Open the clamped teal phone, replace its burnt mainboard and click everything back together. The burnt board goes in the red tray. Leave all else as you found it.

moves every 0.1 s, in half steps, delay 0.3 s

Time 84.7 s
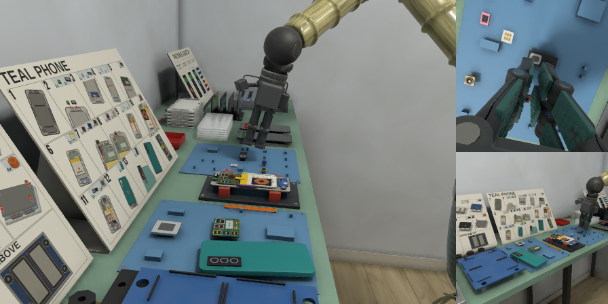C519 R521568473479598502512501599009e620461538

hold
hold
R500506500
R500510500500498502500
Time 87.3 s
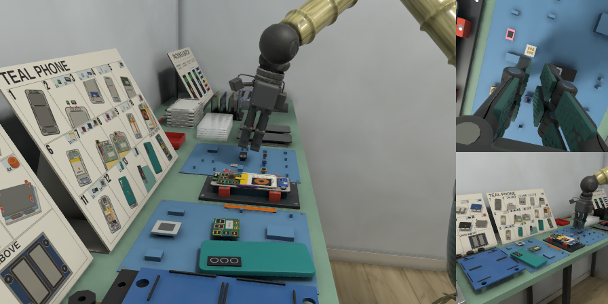C519 R516565460479598502512500599015e614459530

R464504403e446504427
R471508421e455506440
R479512444e468508457
R488512471
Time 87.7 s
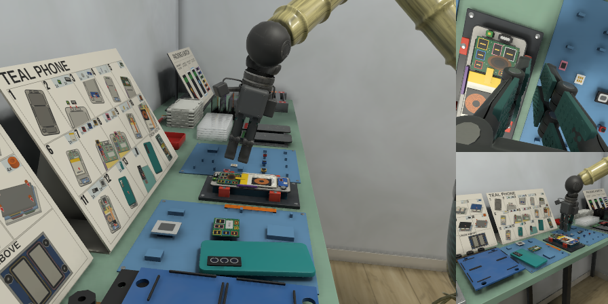C519 R508565438479598503512500599015e601458513

R497510490
hold
hold
hold
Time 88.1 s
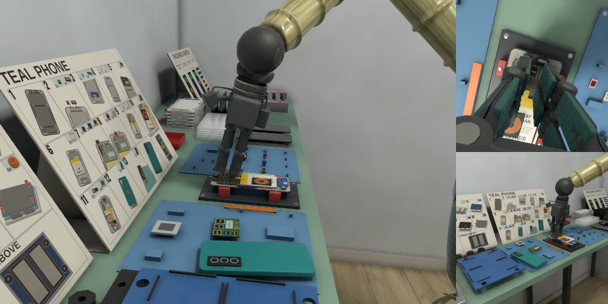C519 R504567428479598502512500599015e593460503

R500504500
R500510500
R500512500
R500510500
hold
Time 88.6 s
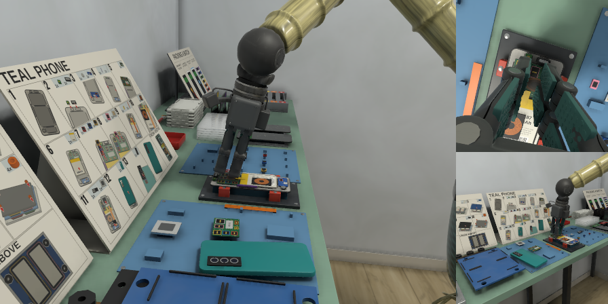C519 R504568428479598502512500599015e593460503

R500502500
hold
R500500500500500500485
hold
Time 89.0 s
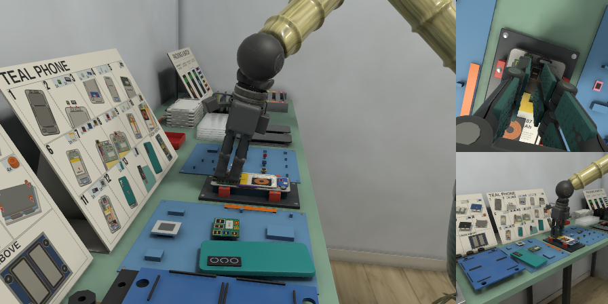C519 R504570428479598502512500599015e592460502

hold
hold
hold
hold
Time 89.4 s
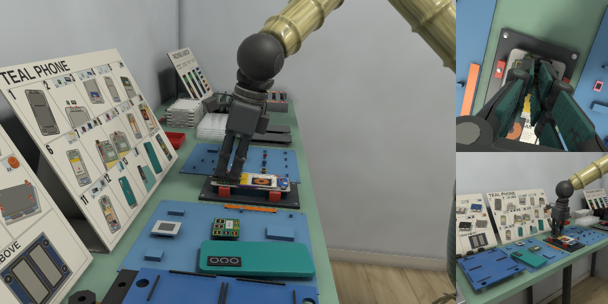C519 R504570428479598502512501599008e592460502

R500496500
R500492500
R500484500
R500482502
R501480512
R503482530e516500529
R507488561e524504550
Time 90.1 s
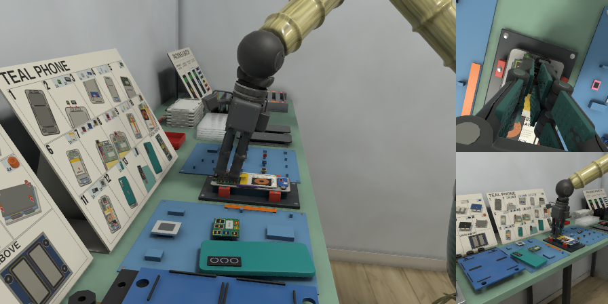C519 R504569428479598502512500599008e593460502

R509496585e533506563
R509498599e538506572
R509500603e540508572
R509500605e542510570
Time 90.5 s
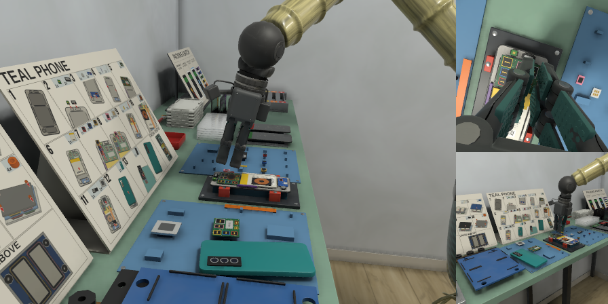C519 R505565435479598502512500599008e597459508

R509500605e544514568
R509500605e544516566
R509504605e545516562
R509512603e541520560
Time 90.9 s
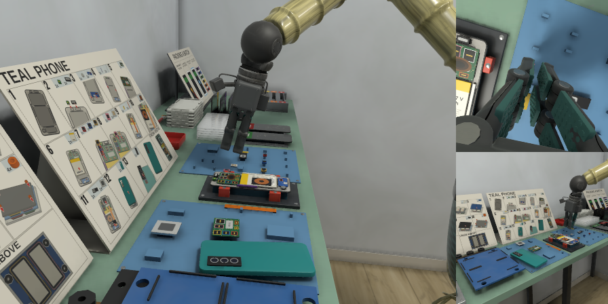C519 R507565457479598502512501599008e606461524

R510518597e537524555
R507524579e526522542
R505526555e514516527
R502522526e503510512
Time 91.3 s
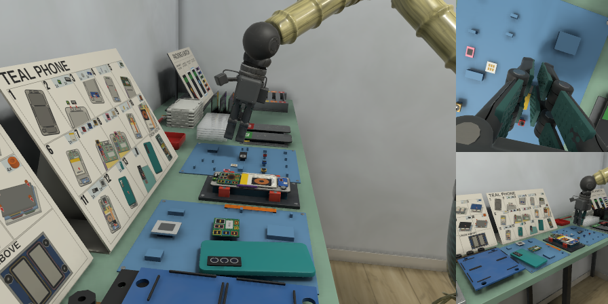C519 R509566480479598502512501599008e615465539

R499516508
R500508500
hold
hold
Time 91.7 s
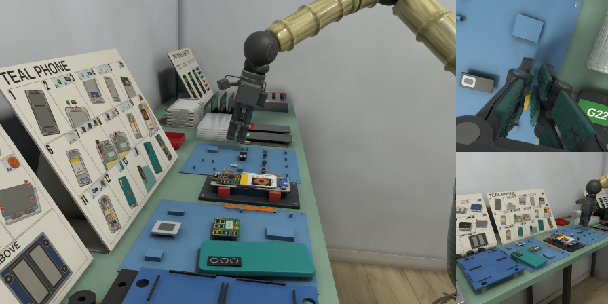C519 R510571492479598502512501599008e619469546

R500500500
R500502500
R500506500500502500500
R500510500500502502500
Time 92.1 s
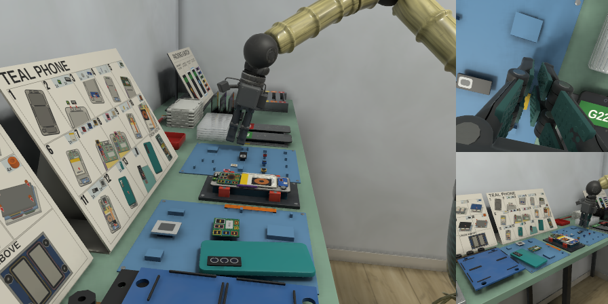C519 R510572493479598502512500599008e619470545

R500510500
R502508498
hold
R500502498
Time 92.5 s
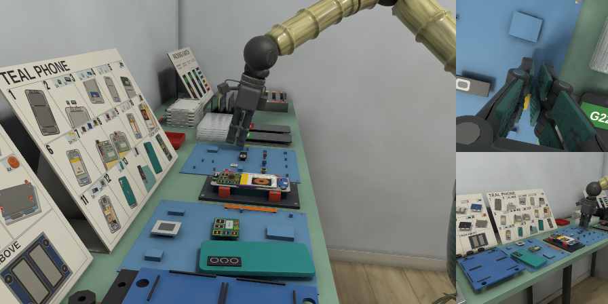C519 R510574493478598502513501599008e619470545

hold
R500502500500500500510
R500502500500500500508
hold
hold
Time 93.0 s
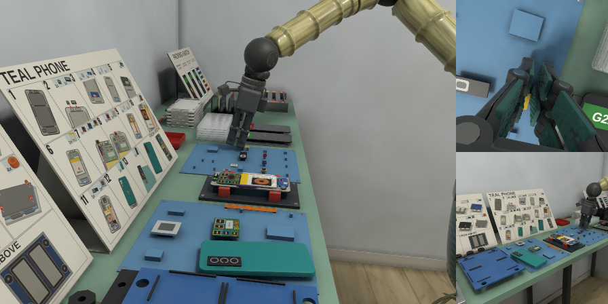C519 R510575493478598502513501599008e618470545

hold
hold
R500494500
R500486498
R499476490502500502500
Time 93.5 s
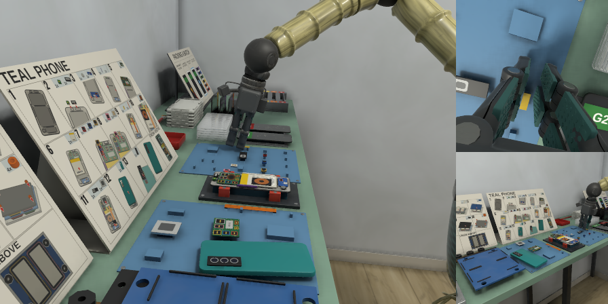C519 R510575493478598502513501599016e618470545

R496470480502500504507e503486490
R490466451501500508500e496480478
R484466426501500512521e486468457
R480472404503500516500e477460438
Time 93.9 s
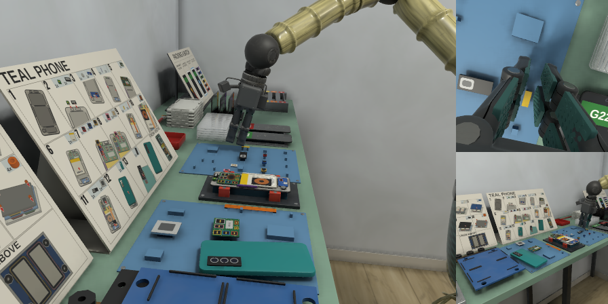C519 R510572491477597503513500599016e619468544

R477478394502500518517e472458427
R477488394502500520500e469460421
R477496394502500520513e467464415
R477500392502498520500e466466407
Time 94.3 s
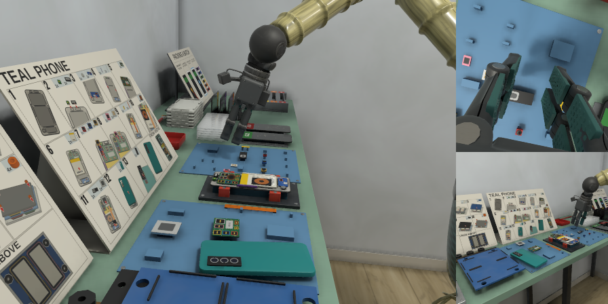C519 R506565474468595504513500599041e616462536

R477500392502498518500e468466401
R479500394500500518500e471468395
R479502398500500518500e473474395
R483508416501498516500e478482412
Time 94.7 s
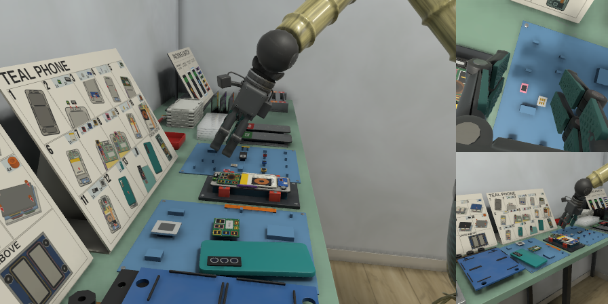C519 R501564451455589506513500599062e609454517

R489512441501498512500e482490434
R494514471
R497510490
R498506500500500502500
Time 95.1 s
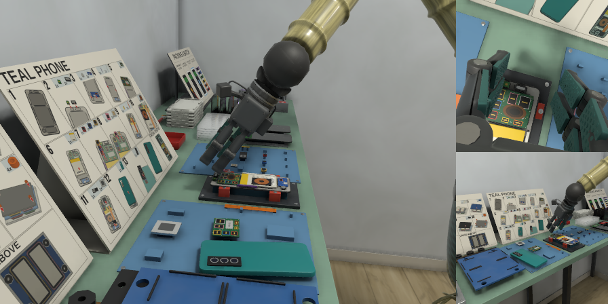C519 R497565431445583507512500599062e603449495

hold
hold
hold
R500504500
